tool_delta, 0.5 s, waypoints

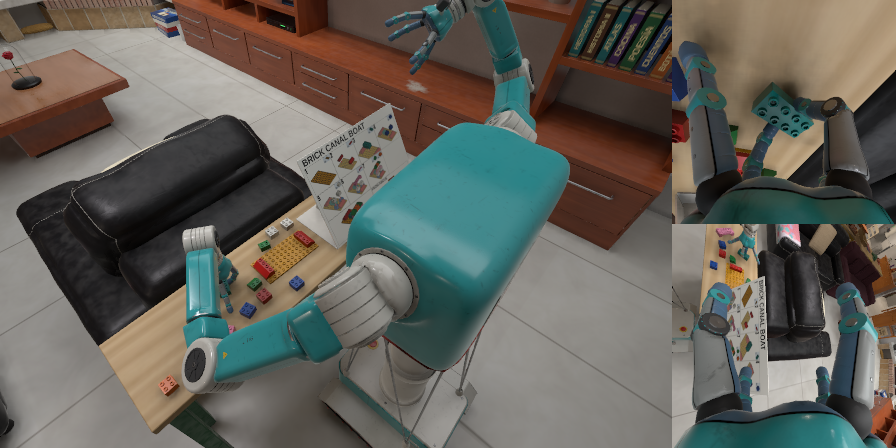R 160 354 912, -81 54 -21, -24 1 97, 126, tips 0 -73 123, 72 0 123, 0 72 123, -72 0 123. L -332 838 538, -4 99 10, -91 0 -41, 25, tips 0 22 123, 90 0 114, 0 -17 122, -93 0 111. Base. Camera 858, -1 74 67, 100 2 0

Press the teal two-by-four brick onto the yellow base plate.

R500500499500500500500r500500500 L488464444491488528485t500475485i495500503m500533477r511500507 B500500501
